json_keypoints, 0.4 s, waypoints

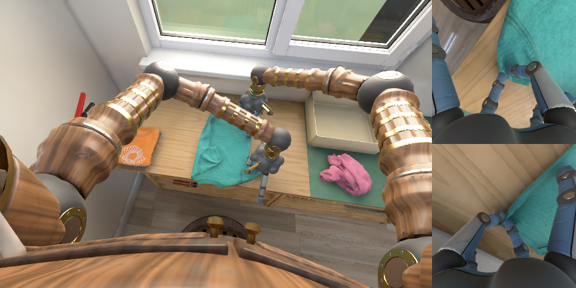R 739 -75 860, 0 0 -100, 1 100 0, 0, tips 0 -9 180, 129 0 169, 0 9 179, -130 0 169. L 445 -148 860, 0 0 -100, 1 100 0, 5, tips 0 21 179, 146 0 157, 0 -3 180, -143 0 161. Base. Camera 101 8 1704, 46 7 -88, 15 -99 0
{"right": {"points": [739.3, -74.7, 979.5, 739.4, -84.5, 859.5, 739.6, -64.5, 859.5], "thumb": [0.0, -9.3, 180.0], "index": [129.5, 0.4, 169.4], "middle": [-0.4, 9.0, 179.1], "ring": [-129.9, 0.0, 169.1]}, "left": {"points": [445.1, -147.8, 979.7, 445.5, -135.2, 859.7, 445.3, -160.4, 859.7], "thumb": [0.0, 21.3, 178.6], "index": [146.0, -0.1, 157.4], "middle": [-0.2, -3.5, 180.5], "ring": [-142.7, 0.1, 160.5]}, "base": [0.0, 0.0, 0.000]}

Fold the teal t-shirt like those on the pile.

{"right": {"points": [739.3, -73.8, 976.9, 739.1, -83.8, 856.9, 739.3, -63.8, 856.9], "thumb": [0.0, 19.5, 159.2], "index": [116.6, 0.4, 176.1], "middle": [-0.4, -28.7, 149.1], "ring": [-116.6, 0.0, 176.2]}, "left": {"points": [445.5, -145.9, 975.0, 445.8, -135.4, 855.1, 445.6, -155.4, 855.0], "thumb": [0.0, -5.7, 162.1], "index": [137.0, -0.1, 164.9], "middle": [-0.2, 34.7, 149.7], "ring": [-134.9, 0.1, 166.8]}, "base": [0.0, 0.1, 0.000]}
